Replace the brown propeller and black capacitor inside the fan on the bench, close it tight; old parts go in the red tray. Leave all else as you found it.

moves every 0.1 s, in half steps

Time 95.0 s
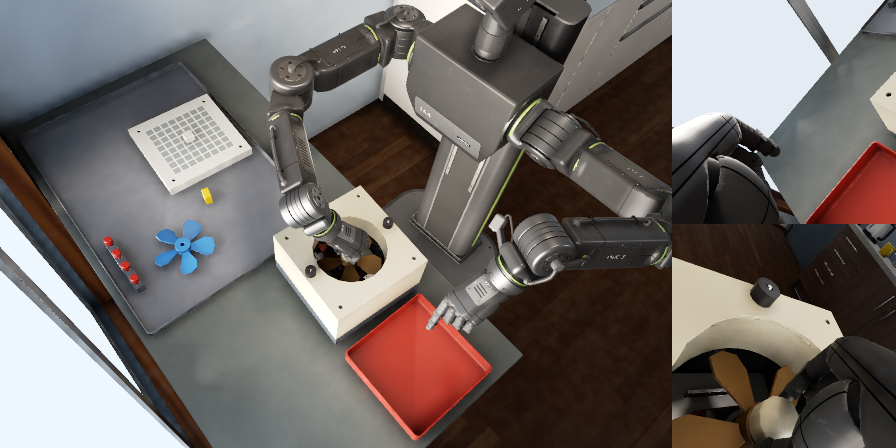C557 R520752394500600500599500487016t513519604i512558605m506537553r492536547l482535543e487704467 L560709342500600500588500547061t513511603i513411604m505464563r492467556l482467550e652682370

R501500503500552500500t500499500i500501500e475480539
R501500503501594503500i499502500
R500500504499628502500t500499500i499502500
R500496504498642499500t501498500i500503500e477400566
R501496506497636498500t501495500i501505500m500500502r500500501l500500501
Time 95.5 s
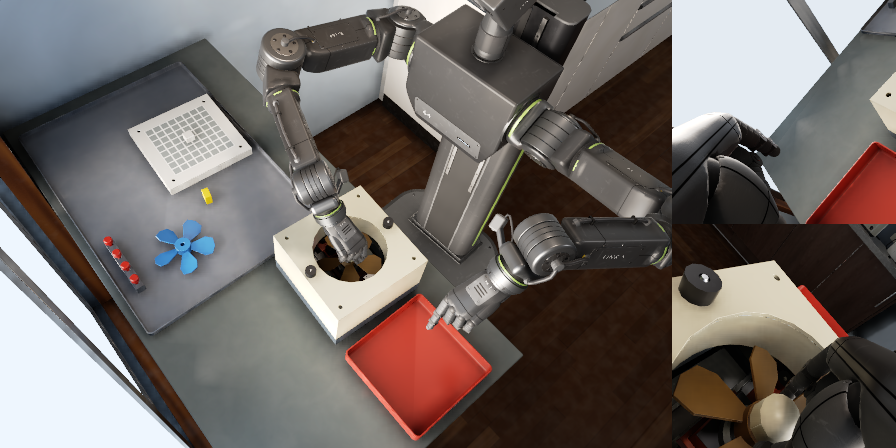C557 R519753394498600502567502426021t513516604i512562605m506537553r492536547l482535543e482696477 L560709342500600500588500547061t513511603i513411604m505464563r492467556l482467550e652683370

R504494505497624498500m500500505r500498503l500498502
R504496505497612498500t500498500m500498506r500498505l501498505e564356486
R504498505499606497500m500499506r500499503l500499503e555404478
R501498506498604499500m500500505e533462478
R499498502498610499500r500500502l500500501e513508473
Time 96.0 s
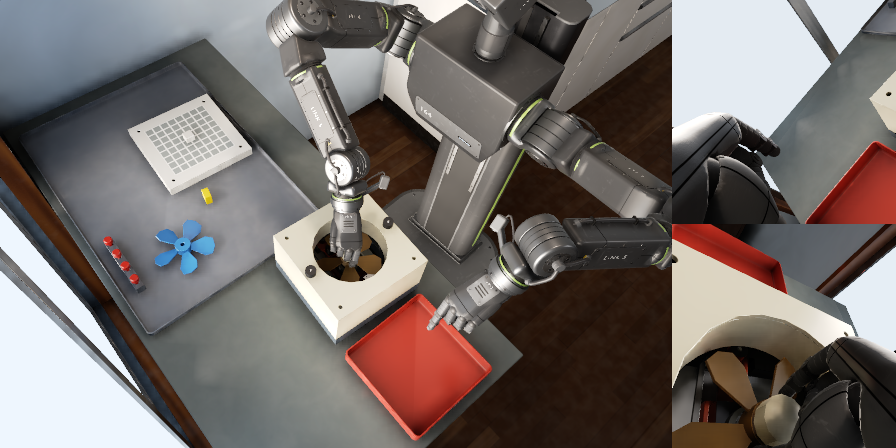C557 R520753394500600503498503400025t513513604i513566605m506536561r492534551l481534547e490672476 L561709342500600500588500547061t513511603i513411604m505464563r492467556l482467550e652682370

R498496499494624501500e507542459
R499494497496638502500l500500501
R500496500496646502500r500500502l500500501e556516420
R502496501498650503500e586490410
R501496503498650503500l501500501e603484410
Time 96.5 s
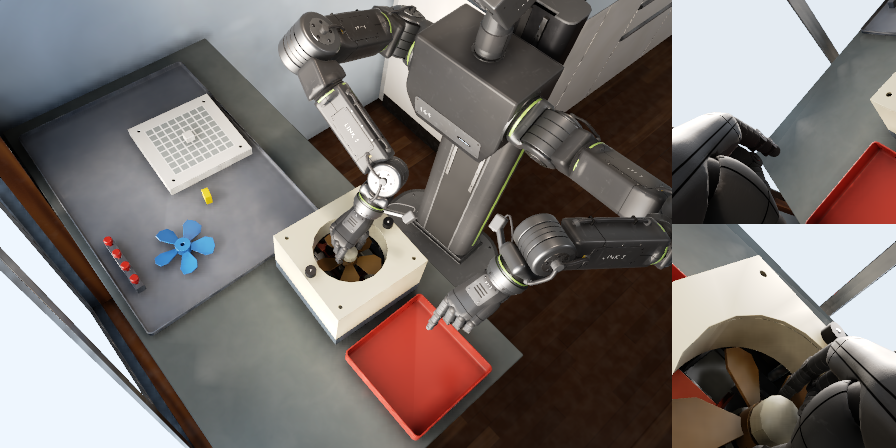C557 R520752394501600501418501443025t513513604i513566605m506537562r492534555l481534549e497676465 L560709342500600500588500547061t513511603i513411604m505464563r492467556l482467550e652682370

R502496504501634503500r500500501e609478420
R502496504501592503500
Rl500499501
R502498504500520500500
hold
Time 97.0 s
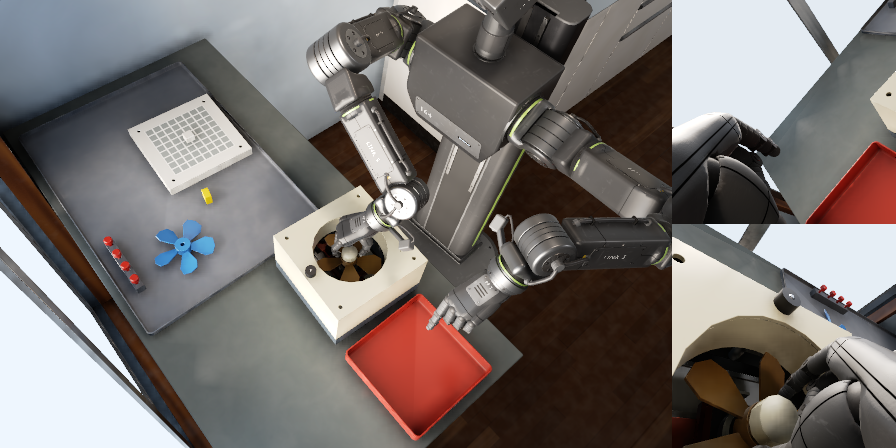C557 R520752394500600500401500490025t513513604i513566605m506537562r492534555l482533550e510673455 L560709342500600500588500547061t513511603i513411604m505464563r492467556l482467550e652682370

hold
hold
Rt500502500i500498500
Rt500505500i500493500
Ri500492500
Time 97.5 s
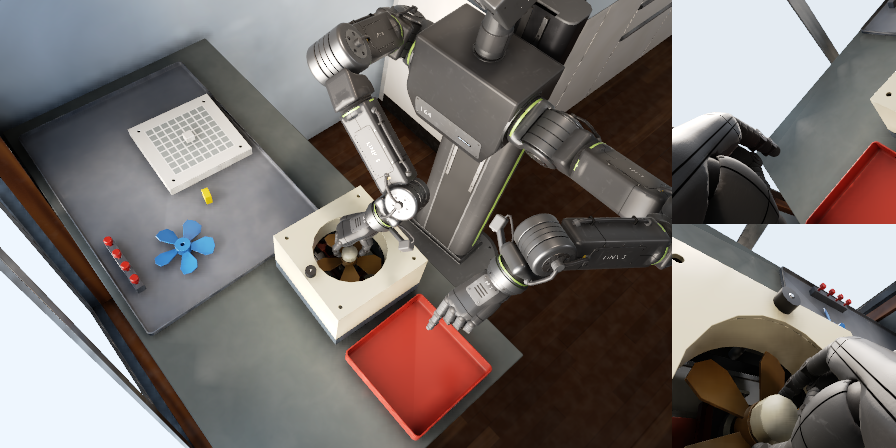C557 R520752394500600500400500490021t513516604i513563606m506537562r492534555l482533550e510673455 L560709342500600500588500547061t513511603i513411604m505464563r492467556l482467550e652682370

Rt500504500
Rt500504500i500500499
Rt499501500i500496499
Rt500506499i501490498m500500499r500500499l500500499
Rt501511498i502484497m500500497r500500497l501500498
R500498504500496500500t501514497i502482496
R500498504500462500500m500500497l501501498e469506518
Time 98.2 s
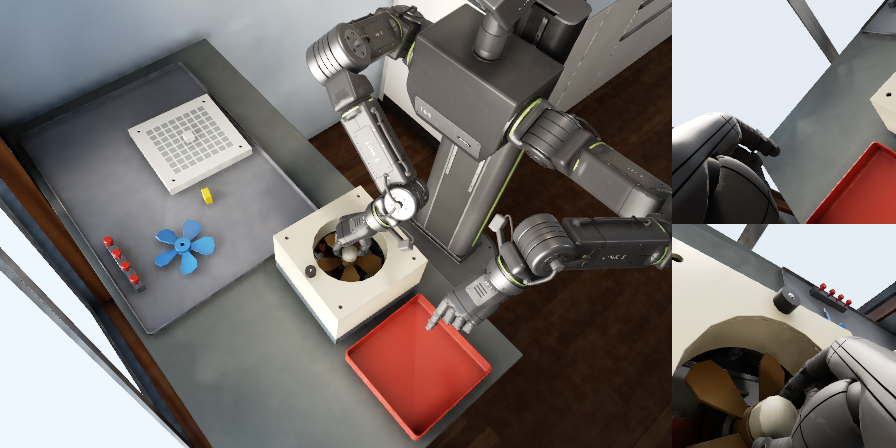C557 R520752394500600500401500489017t514519605i512560605m506537559r492534553l482533548e510673455 L560709342500600500588500547061t513511603i513411604m505464563r492467556l482467550e652682370

R501498503500418500500t500514496m500500497r500500498l501500498
R501498503500378500500r500500498l500500498e426494564
R501498503498358499500m500500497r500500498l500500498e406510582
R502498504498350499500e397532590
R501498506498348499500m500500498r500500498l500500498e394554594
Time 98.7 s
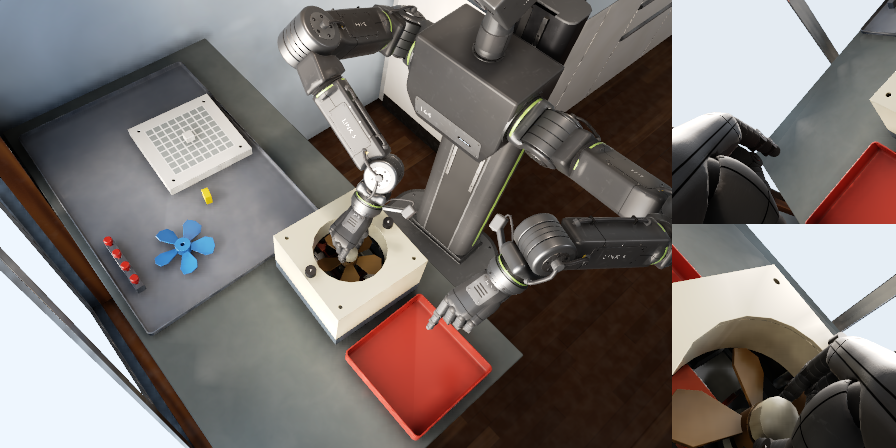C557 R520752394500600501441501419016t513519604i512559605m506537555r492534550l482533545e496674467 L560709342500600500588500547061t513511603i513411604m505464563r492467556l482467550e652682370

R501498506498352499500
R501500506498358499500m500501498r500501498l500501498
R500498504498366499500
R499498502497372498500
R497498501498376496500
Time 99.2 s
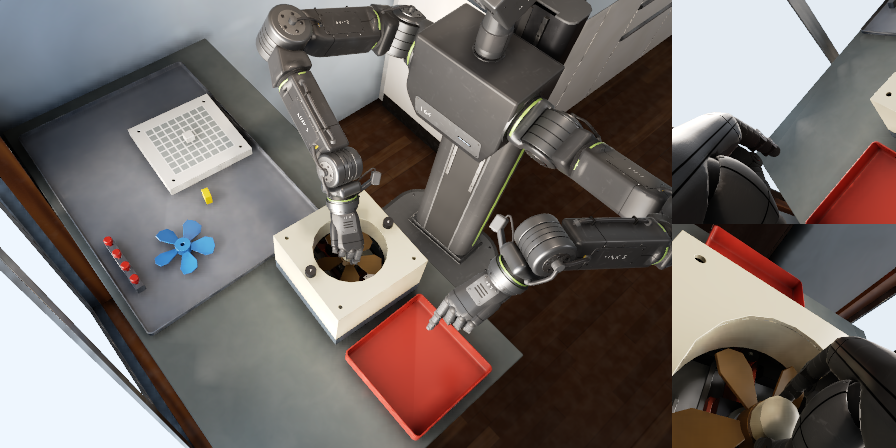C557 R520752394498600502531502405017t513519604i512560605m506538553r492535548l482534543e483683479 L560709342500600500588500547061t513511603i513411604m505464563r492467556l482467550e652682370

R499500502498368496500r499501499l500501500
R499498502499360494500
R501498503499350494500
R501498503499354494500e551558414 Le498500499
R502498504499392494500
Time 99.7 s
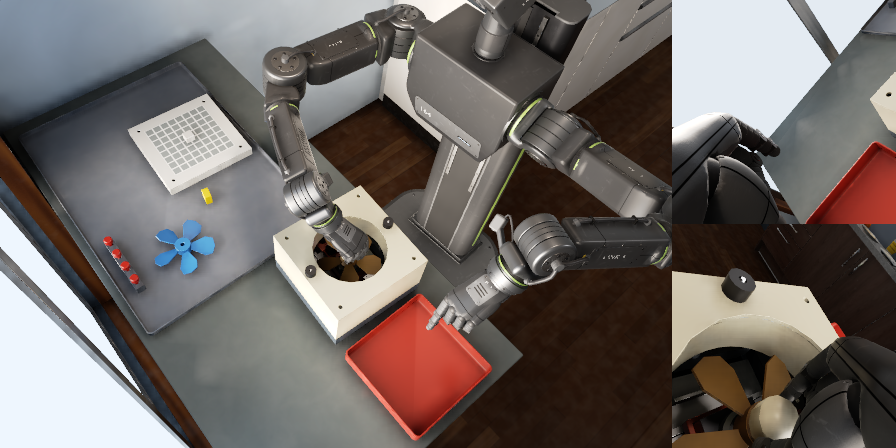C557 R520752394499600501595501469017t514519604i512559605m506538553r491536547l482535543e484703472 L560709342500600500588500547061t513511603i513411604m505464563r492467556l482467550e652682370

R502498504499436494500
hold
R502498504
hold
hold
R501498503501504503500t499508499i501492499
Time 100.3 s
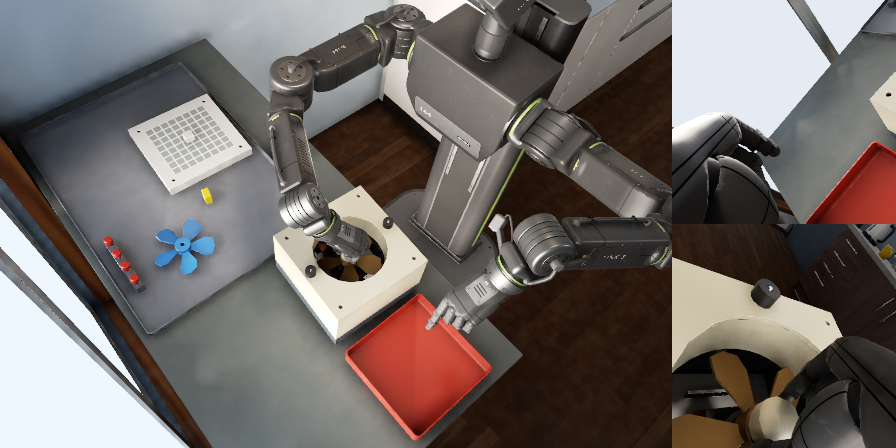C557 R520752394501600500599499488017t513518604i512559605m506538553r491536547l482535543e487704467 L560709342500600500588500547061t513511603i513411604m505464563r492467556l482467550e652682370

R501498503501516503500t500501500i500501500e495490508
R501500503501554503500t500499500
R501500503499594502500t500499500i500502500e461464561
R501500503500628500500t501498500i500502500
R500496504498640499500t501498500i500503500e478398564
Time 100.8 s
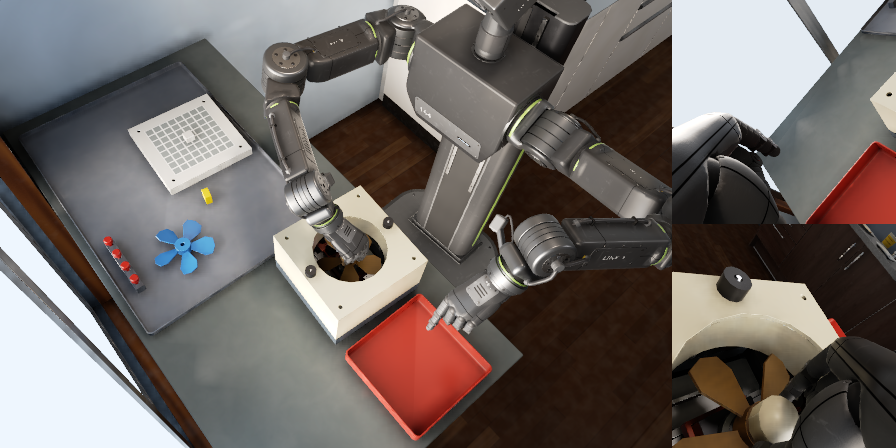C557 R520752393498600502586502449020t513516604i512561605m506538553r491536547l482535543e483699474 L560709342500600500588500547061t513511603i513411604m505464563r492467556l482467550e652682370

R502496504497634498500t500497500i500505500m500499503r500500501l500500501
R502496504497622498500m500499506r500498505l500498504
R504496505497612498500m500499506l500499503e564356486
R503498507498608499500m499500505r500500502l501498503e555402481
R501496506498606499500m499500504r500500502l501499503e535456480
